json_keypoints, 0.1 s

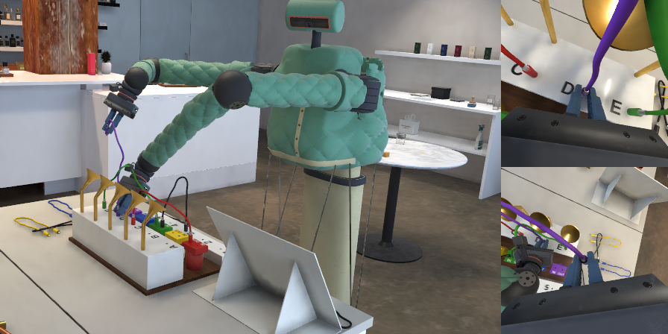R 761 -343 401, 52 -5 -85, 47 -81 34, 12. L 792 -204 140, 65 12 -75, 18 -98 0, 13. Base. Camera 1687 1411 780, -66 -71 -25, -74 67 6
{"right": {"points": [698.5, -336.6, 503.3, 753.3, -329.4, 395.6, 768.6, -355.7, 406.4]}, "left": {"points": [713.3, -218.8, 230.0, 794.7, -220.4, 140.3, 788.8, -188.4, 140.3]}, "base": [0.0, 0.0, 0.000]}

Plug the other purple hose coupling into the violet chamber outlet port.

{"right": {"points": [698.3, -336.7, 503.4, 756.1, -334.4, 397.8, 765.6, -350.7, 404.5]}, "left": {"points": [713.7, -219.3, 229.8, 796.4, -228.2, 140.1, 787.8, -181.4, 140.1]}}
